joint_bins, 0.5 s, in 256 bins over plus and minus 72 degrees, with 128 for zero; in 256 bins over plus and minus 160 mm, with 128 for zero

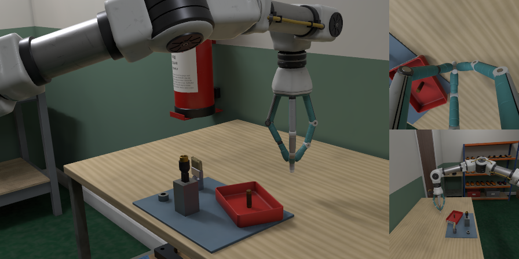R joints -57 133 41 56 -59 79 -97, 665 -448 96, 0 0 -100, 8 -100 0, 6, tips 0 -9 199, 9 6 199, -8 5 199. Torso joints 282. Base. Camera -216 -1017 476, 68 67 -28, 69 -72 -5

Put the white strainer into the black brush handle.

154 113 126 172 118 134 156 0 128 128 128 128 128 128 128 128 128 129 128 128 128
